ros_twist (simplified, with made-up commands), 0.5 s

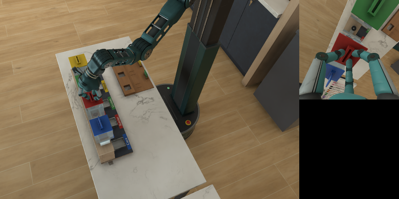R 644 232 348, 2 -1 -100, -100 0 -2, 20, tips 0 -21 153, 14 8 152, -15 9 151. Base. Camera 718 933 1347, -27 -49 -83, -92 40 6

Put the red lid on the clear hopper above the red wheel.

twist: {linear: {x: 0.002, y: 0.001, z: -0.010}, angular: {x: 0.00, y: 0.00, z: 0.00}}
gripper: {position: 0.006}
thumb: {thumb_x: 0.000, thumb_y: 0.000, thumb_z: 0.000}
index: {index_x: 0.000, index_y: 0.000, index_z: 0.000}
middle: {middle_x: 0.000, middle_y: 0.000, middle_z: 0.000}
cmd_vel: {linear: {x: 0.000, y: 0.000}, angular: {z: 0.000}}
